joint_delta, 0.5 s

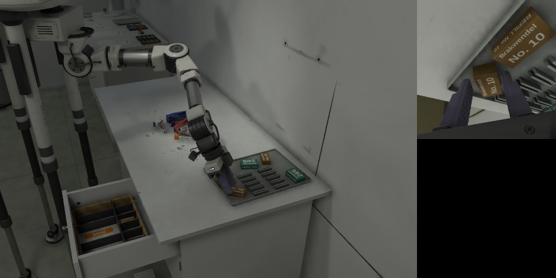R joints -9 93 108 86 113 63 104, 819 -318 176, 45 -8 -89, 18 98 1, 37. Torso joints 603. Base. Camera 843 -1331 942, -8 86 -50, 100 9 0

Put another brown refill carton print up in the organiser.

R500495505501511494492489 B500500500
